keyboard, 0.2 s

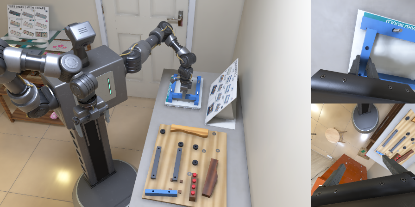R -254 787 731, 0 100 0, 77 0 63, 110. L 179 1207 1399, 1 100 0, 18 0 98, 19. Base. Camera 1282, -1 67 74, 100 1 0

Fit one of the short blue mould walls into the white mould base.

L> f5 x11
